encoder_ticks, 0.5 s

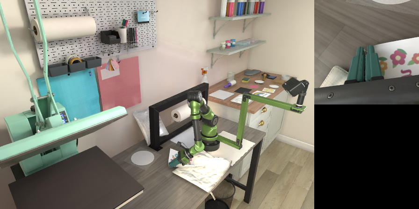R joints 1 36 22 137 -126 70 -35, 372 -30 779, 52 -57 -64, -74 -67 0, 6. Camera 1216 735 1721, -63 -66 -41, -71 70 -2
2059,2459,2300,3601,616,2840,1646,6

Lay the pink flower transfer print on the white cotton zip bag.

2069,2418,2312,3609,652,2817,1618,1
